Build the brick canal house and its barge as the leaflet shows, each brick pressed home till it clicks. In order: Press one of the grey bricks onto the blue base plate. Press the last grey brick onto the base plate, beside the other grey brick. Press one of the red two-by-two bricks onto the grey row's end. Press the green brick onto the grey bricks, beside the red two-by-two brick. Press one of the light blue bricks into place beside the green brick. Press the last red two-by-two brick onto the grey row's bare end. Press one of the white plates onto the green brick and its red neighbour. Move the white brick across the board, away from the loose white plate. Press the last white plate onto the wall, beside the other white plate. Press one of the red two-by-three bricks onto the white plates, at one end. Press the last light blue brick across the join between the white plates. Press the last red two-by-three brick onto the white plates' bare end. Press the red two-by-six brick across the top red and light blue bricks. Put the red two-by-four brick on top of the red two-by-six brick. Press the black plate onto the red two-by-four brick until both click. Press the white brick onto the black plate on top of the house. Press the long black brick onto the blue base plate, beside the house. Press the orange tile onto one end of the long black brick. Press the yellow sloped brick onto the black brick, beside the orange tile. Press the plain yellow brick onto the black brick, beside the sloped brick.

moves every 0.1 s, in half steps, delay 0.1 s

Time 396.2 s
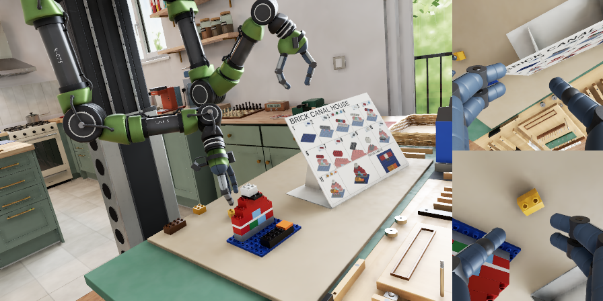C515 R487595478513599509505490599047t500468646i512532646m488531647e397523475 L551524510500600500600500504045t500532646i512470646m488469647e479523547

R499502498491450516500
R500500500493466511500
R498500501498482507500
hold
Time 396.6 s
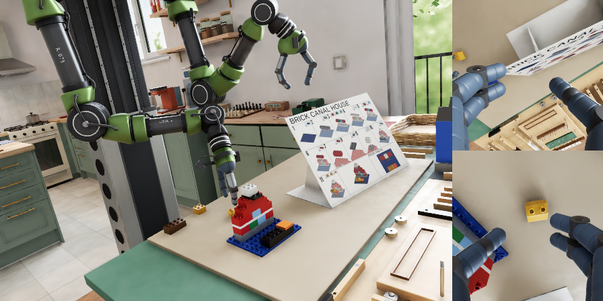C515 R487596477500600504474496596047t500468646i512532646m488531647e399523475 L551524510500600500600500504045t500532646i512470646m488469647e479523547

hold
hold
Rt500509500i500511501m500511500
Rt500515500i500513500m500513499
Rt500515500
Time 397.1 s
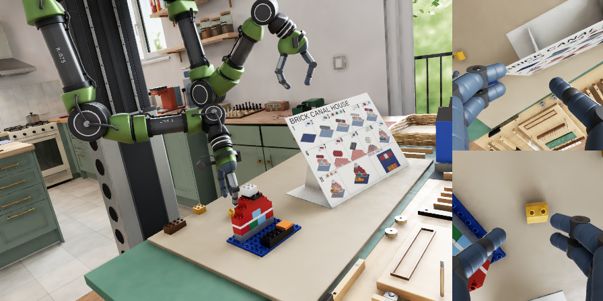C515 R487596477498600504471496596047t500469646i512533647m488533647e399523475 L551524510500600500600500504045t500532646i512470646m488469647e479523547

hold
Rm500502500
hold
hold
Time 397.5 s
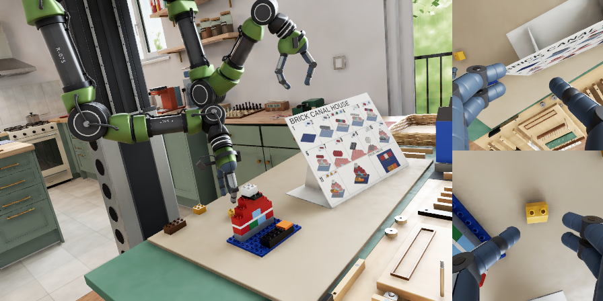C515 R487596477498600504471496596043t500484646i512544646m488544647e399523475 L551524510500600500600500504045t500532646i512470646m488469647e479523547

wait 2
R503534501
R506568504
R506586504
R503576503
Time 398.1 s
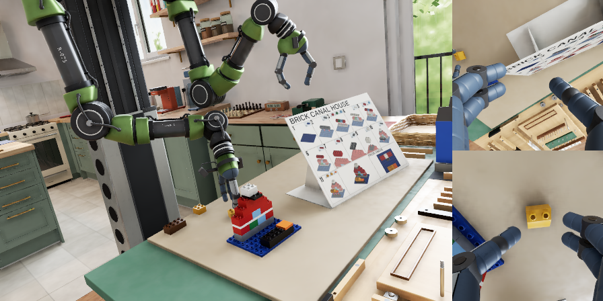C515 R488603478498600504471496596043t500484646i512544646m488544647e401523476 L551524510500600500600500504045t500532646i512470646m488469647e479523547

R500548500
hold
hold
Rt500499500
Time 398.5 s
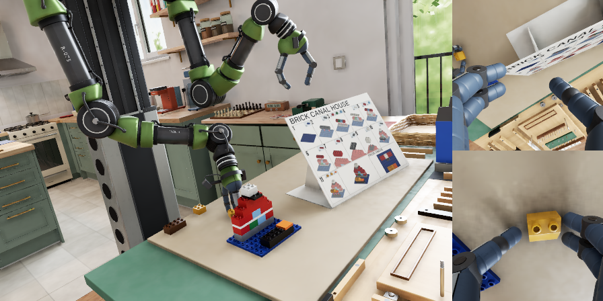C515 R488611478498600504471496596042t500485645i512544646m488544647e405522477 L551524510500600500600500504045t500532646i512470646m488469647e479523547

Rt500498500
Rt500498501
R496504499t500497501
R494504500t500496502
hold
Rt500495503
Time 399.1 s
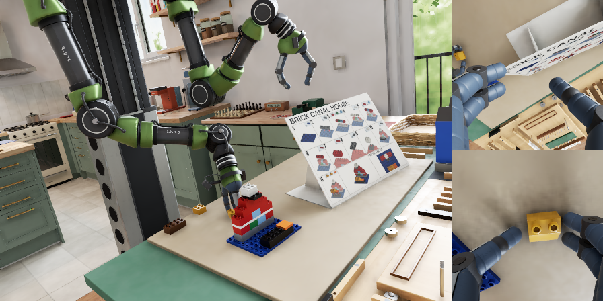C515 R488611478499600504471496596043t500485645i512544646m488544647e405522477 L551524510500600500600500504045t500532646i512470646m488469647e479523547

Rt500495503
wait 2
Rt500498501i500492500m500492500
Rt500518494
Rt500519493
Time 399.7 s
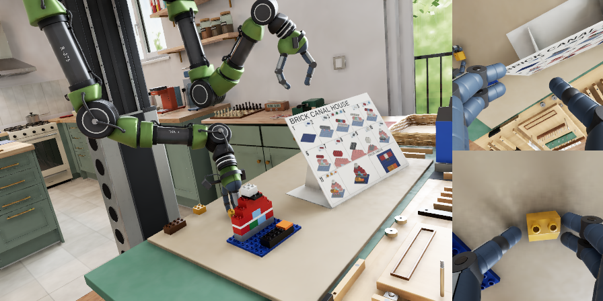C515 R488610478499600504471496596039t500485646i512541646m488541647e405522477 L551524510500600500600500504045t500532646i512470646m488469647e479523547

hold
Rt500512495i500496500m500496500
Rt500512495i500492500m500493500
Rt500513494i500488500m500489500
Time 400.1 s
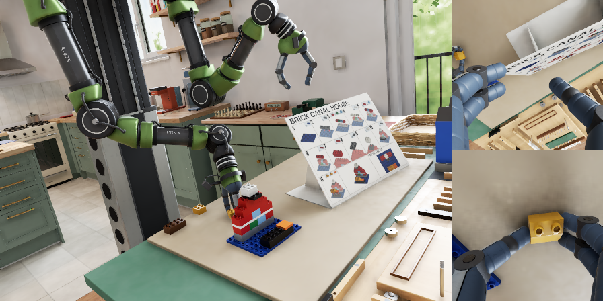C515 R488611478499600504471496596027t500496643i512540647m488540647e405523477 L551524510500600500600500504045t500532646i512470646m488469647e479523547

Ri500485499m500485499
Ri500483498m500483498
Ri500482497m500482497
hold
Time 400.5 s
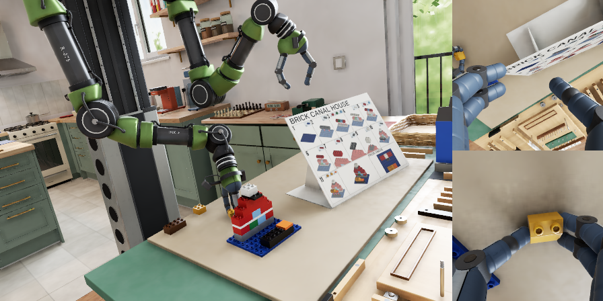C515 R488611478499600504471495596026t500496644i512539647m488539647e405522477 L551524510500600500600500504045t500532646i512470646m488469647e479523547

hold
R496474499
R496444499
R498406501
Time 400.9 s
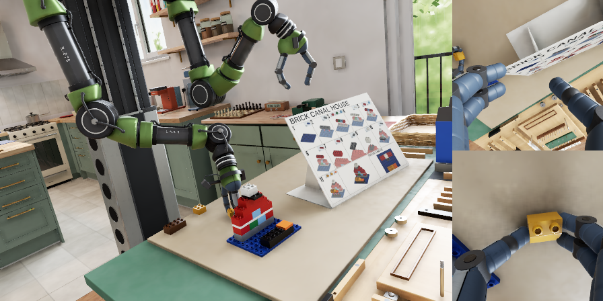C515 R488609478498600504471495596026t500495644i512538647m488538647e405523476 L551524510500600500600500504045t500532646i512470646m488469647e479523547

R498382501
R498368501
R499366498500498500500
R510376481500494500500
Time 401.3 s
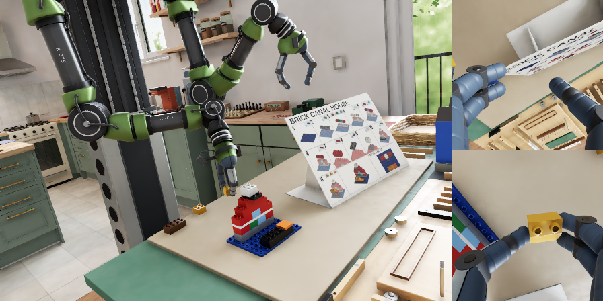C515 R488589478499600504471496596026t500495644i512538647m488538647e399523475 L551524510500600500600500504045t500532646i512470646m488469647e479523547

R523392458500490500500
R543428428500484500500
R558464406498480501500
R568490391498476501500
